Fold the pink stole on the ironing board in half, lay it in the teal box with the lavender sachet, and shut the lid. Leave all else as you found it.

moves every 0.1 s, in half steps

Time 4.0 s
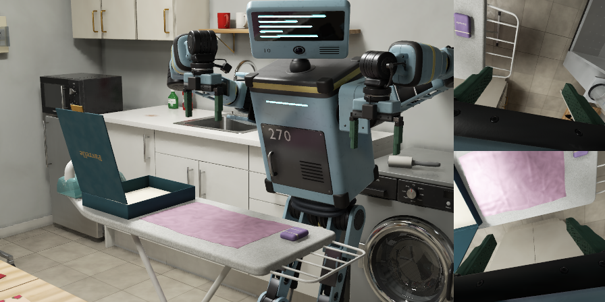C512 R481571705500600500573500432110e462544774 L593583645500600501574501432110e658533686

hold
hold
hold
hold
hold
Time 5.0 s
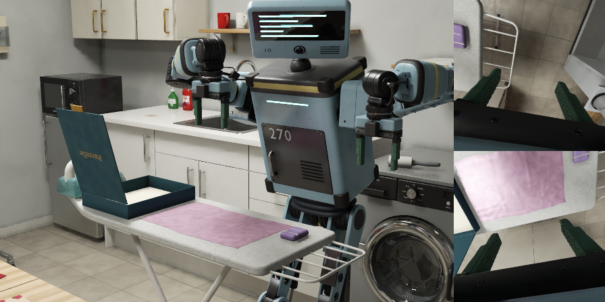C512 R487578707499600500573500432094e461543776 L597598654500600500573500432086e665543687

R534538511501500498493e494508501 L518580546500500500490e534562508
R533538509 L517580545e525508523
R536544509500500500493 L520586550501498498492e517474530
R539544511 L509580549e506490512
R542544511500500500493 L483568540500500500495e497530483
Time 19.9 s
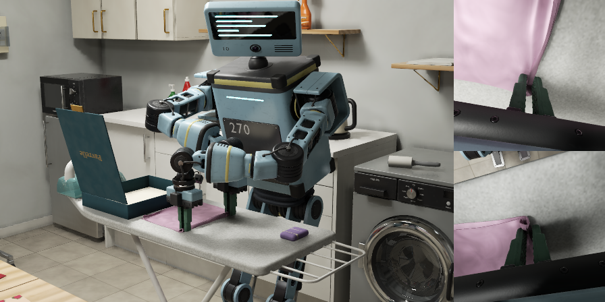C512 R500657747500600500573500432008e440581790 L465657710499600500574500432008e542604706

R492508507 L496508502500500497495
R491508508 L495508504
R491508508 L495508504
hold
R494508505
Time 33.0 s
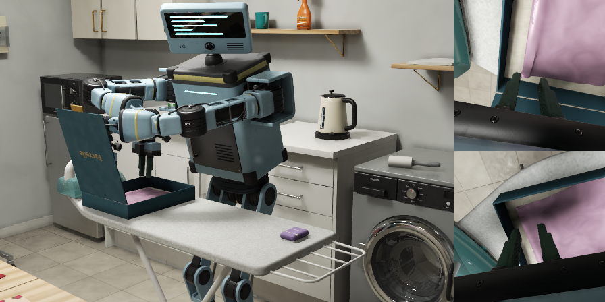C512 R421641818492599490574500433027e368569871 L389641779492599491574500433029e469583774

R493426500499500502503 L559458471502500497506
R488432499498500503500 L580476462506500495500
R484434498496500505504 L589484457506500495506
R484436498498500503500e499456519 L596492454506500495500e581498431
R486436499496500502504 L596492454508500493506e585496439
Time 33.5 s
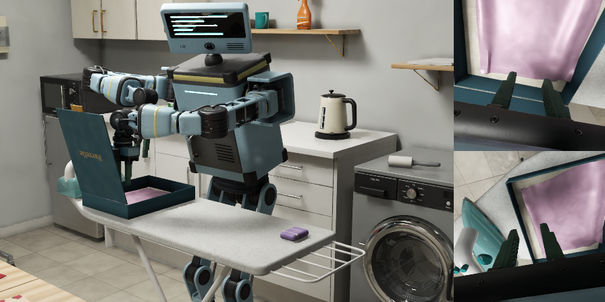C512 R417622817489599488574500433038e367558875 L412635767496600495574500433046e487581754

R486434499495500504500 L596490454508500493500e585498446
R484438498496502505503 L596492454506500495505e587498453
R482442487493506502500 L597494453505500496500
R483446475490512500500 L596496451505500496504
R483458463488522496500 L595502453
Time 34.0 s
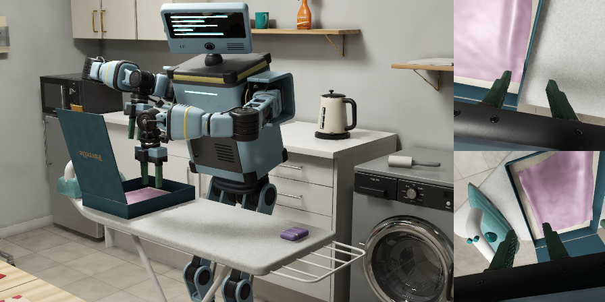C512 R413606814487597481569496428041e367549880 L438634754500600500574500433056e512581742

R482462450484528495505 L595504453501500498504
R483464445482530494500 L596506451
R483464445482530494503 L596506451500500497504e594492490
R480464446482530494500 L595506453e592490496
R480464446481532496500 L593506452500500500504e592494503
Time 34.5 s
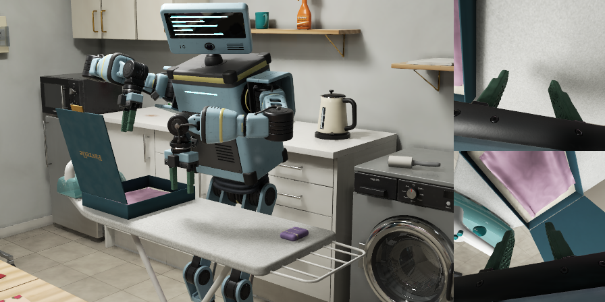C512 R408597801485594471548481415049e369547878 L461635741501600500574499433064e538580738

R480464446479532495500 L594506450e593494509
R483464445480530493505 L596506451500500500504e589492514
R482466447482530494500 L595508453501500498500
R480462446482530494500 L593506452501500498504
R480464446482530494500 L594506450
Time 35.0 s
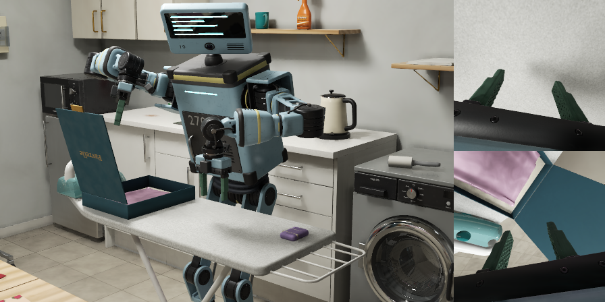C512 R403587786480589459520463409054e372544873 L487637727500600500574500433076e563579742

R481464449481532496505 L596506451500500500503
R479462447481532496500e517484480 L595506453
R480462446482530494503e521480478 L595504453500500500504
R479464447482530494500e521486475 L596504451
R481464449479530495500 L594506450498500499504
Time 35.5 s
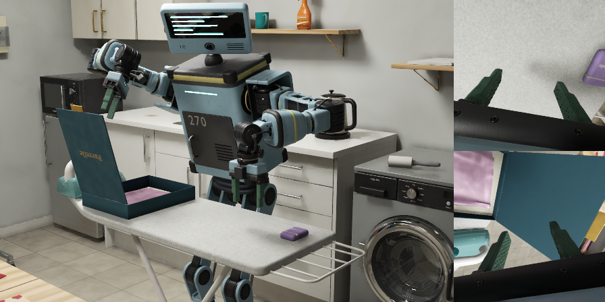C512 R396576770470582451488446417062e377540866 L515638712500600500574500432087e581576750

R481462449479530495500 L593508452
R479460447481530496505 L590508452
R479464447482532494500 L585516453
R481466449482530494500 L576524452
R480464450482530494500 L567530450
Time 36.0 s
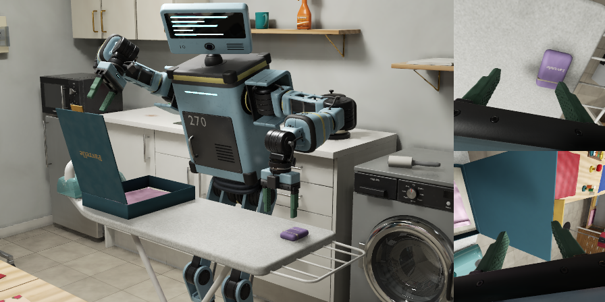C512 R390565756459575448463434435067e385538857 L538643698500600500574500432087e589575755

R480466453482528494503 L557532453
R485474464485522496500 L542526464
R491482476490514500500 L527518477
R496490489496508499500 L513508490
hold
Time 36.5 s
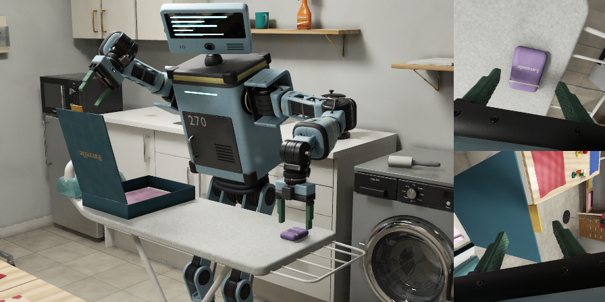C512 R387560749453571448452430448070e392537850 L546648691500600500574500432087e587576754

L500500500
hold
L500502500
L502508501
L500516503500500500492
L498526506
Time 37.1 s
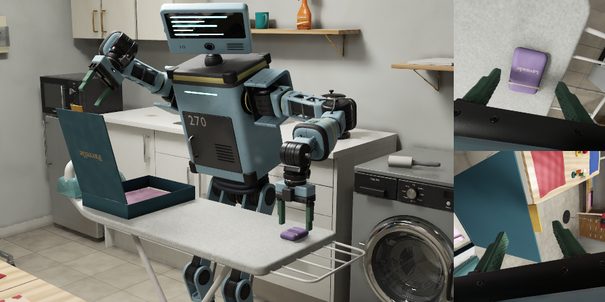C512 R387560749453571448452430448070e392537850 L546650691500600500574499433080e587577754

L498532509502498501496
L500528507
L501520506
hold
L499504502
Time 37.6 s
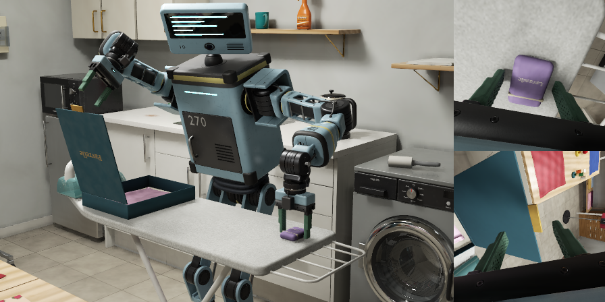C512 R387560749453571448452430448070e392537850 L546656693500600501574500433076e587578754

L500500500500500500471
hold
hold
hold
L499498502
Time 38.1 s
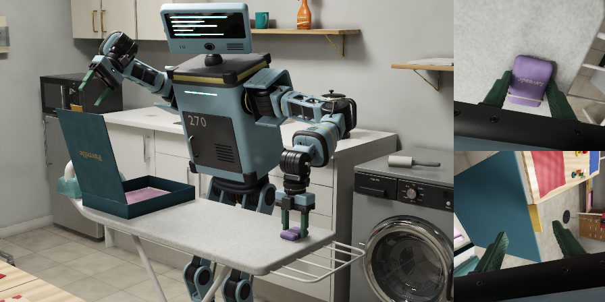C512 R387560749453571448452430448070e392537850 L546656693500600501574500433054e587578754

L495480504500500500492
L492460507
L491452508
L488454509
L494474505
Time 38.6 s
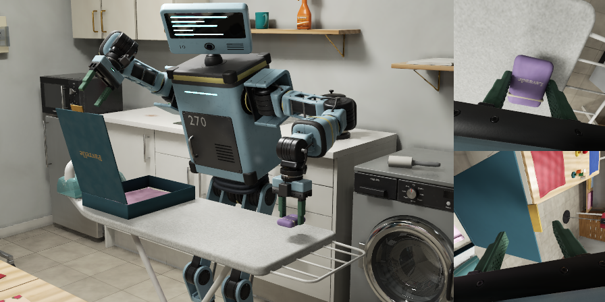C512 R387560749453571448452430448070e392537850 L544647695500600500574500433054e589576755

L497492500
L500500500
hold
L499498502
L486492509
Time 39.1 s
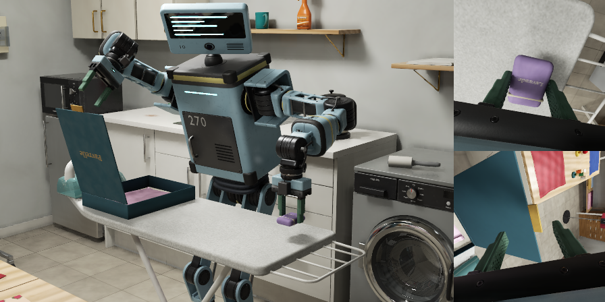C512 R387560749453571448452430447070e392537850 L543646695500600501574500433054e589575755

L471484519
L451472533
L430464548
L420470555e488492489
L416482557
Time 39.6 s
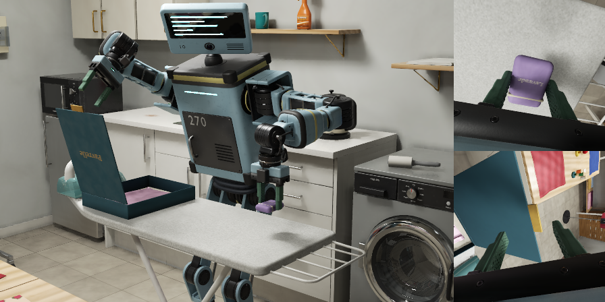C512 R387560749453571448452430448070e392537850 L529639706500600500574500433054e588574755

L414490556
L414500559
L412500559
L410500561
L412500559
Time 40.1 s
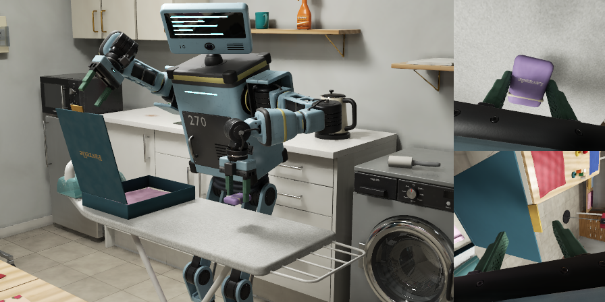C512 R387560749453571448452430448070e392537850 L503637724500600500574500433054e578576748

L412500559
L412500559
L412500559
L412500559e422508474
L412500559e417504478
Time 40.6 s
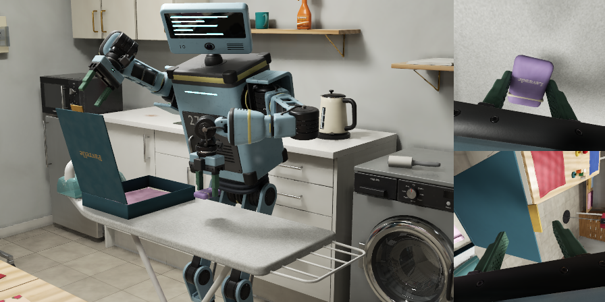C512 R387560749453571448452430447070e392537850 L479637741500600500574500433054e559580741

L412498559
L412500559
L412500559499500502500
L413500560
L413500560e399504505
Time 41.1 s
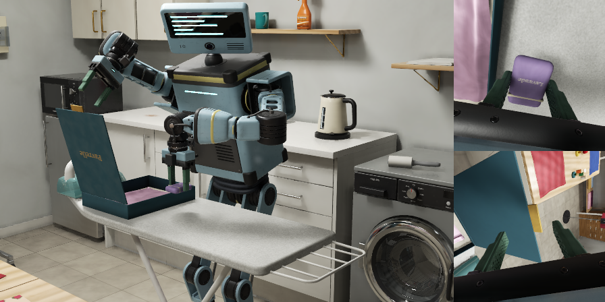C512 R387560749453571448452430447070e392537850 L458637756500600500574500433054e533583738

L412500559
L412500559
L414504559
L419514559
L424526558e414510536
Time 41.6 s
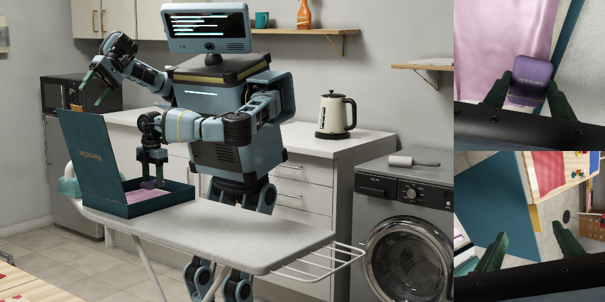C512 R387560749453571448452430447070e392537850 L434638773500600500575500433054e507585744

L435542551
L447550541499502502500
L471554526
L487550510
L496538502
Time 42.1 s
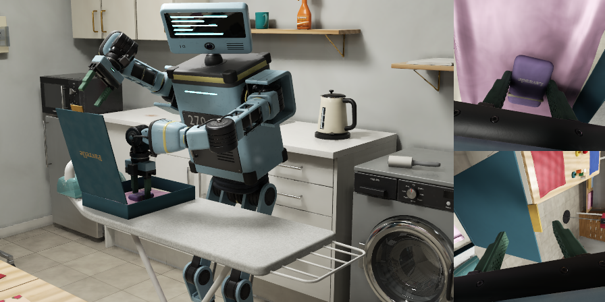C512 R387560749453571448452430447070e392537850 L423652783500600500574500433054e494592752

L500526500500500500516
L500512500
hold
hold
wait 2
R493508492 L501486498
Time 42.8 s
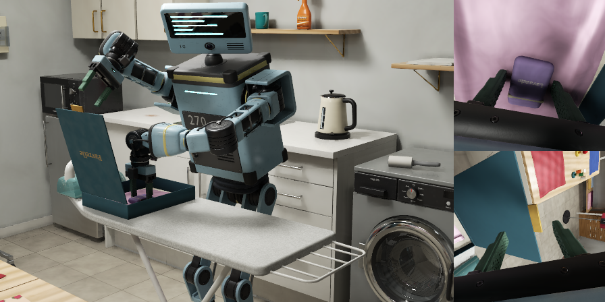C512 R387560749453571448452430448070e392537850 L423655783500600500574500433070e494594753

R485520484 L501468498500500500503
R474536471499498502500 L501446498
R469544465499498502492 L505432496500500500504e504462488
R477540473 L518432489e516460482
R493528490500500500483 L535442479500498500505e533468475
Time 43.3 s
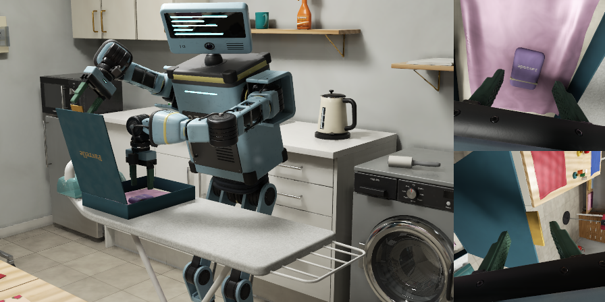C512 R381569742453571447453429447062e393543846 L425640781500600499574500433076e496586750

R514514515503500500500 L561460465
R533500537505500496488 L581474455501500498505
R544498552508500493500 L590482449
R549506558510500493492 L588484448501500498505
R552504561512500491500 L589482447
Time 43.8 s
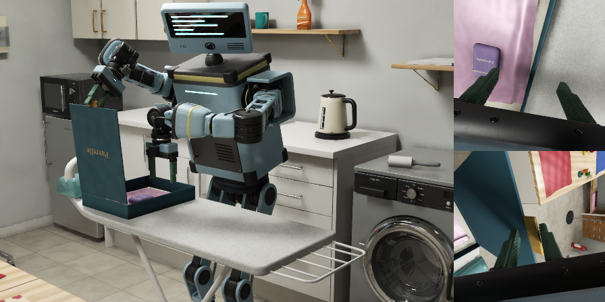C512 R390569752455573449451432445030e389540851 L445633769500600500574500433091e517583740

R557500564512500491495 L591482448500500500505e602482483
R560502570510500493500 L591482448e603480489
R561508572509500494500 L590482449500500500503e600484497
R559520571509500494500 L582486453501500498500e589488504
R559524571508502493497 L568486458
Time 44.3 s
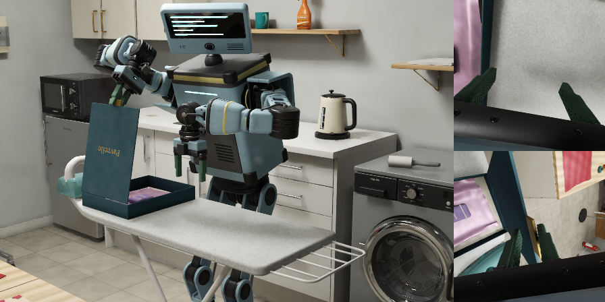C512 R406571769460580455447440440025e385536858 L469628754499600500574500433099e545579738

R561534572508502493500 L545492473
R561546575509500494500 L521498488
R558554573509500494500 L505498496
R558560570508500493509e494508501
R556566566508500493500e499510494
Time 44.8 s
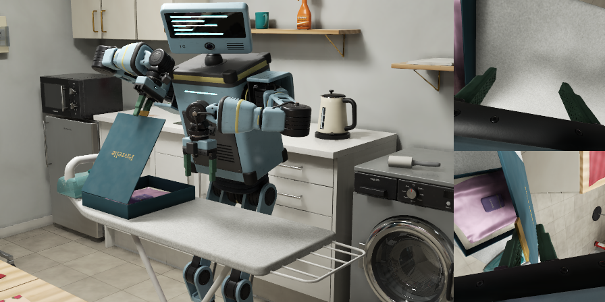C512 R423584788465585460444447437024e383538860 L475627751500600500574500433099e552578739

R552572561506500495514
R547580555506502495500
R542586551506500495507 L500502500
R537590545505500496500
R533592539505500496510
